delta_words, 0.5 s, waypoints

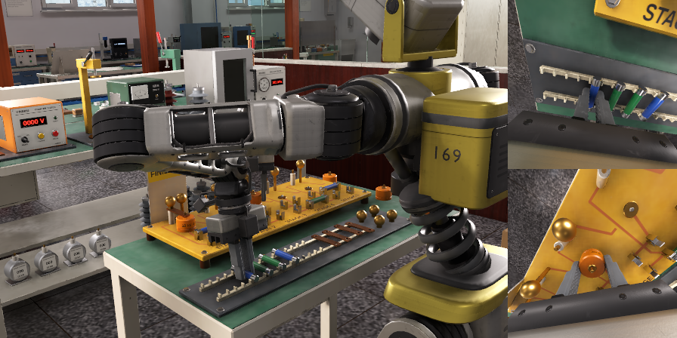R -16 428 1290, 0 100 0, 100 0 2, 43. L -33 464 937, 12 98 -13, 75 0 66, 13. Base. Camera 483, -1 27 96, 100 3 0

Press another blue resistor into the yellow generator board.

R right 0 cw 5 close 5 L right 0 close 12 B500500500
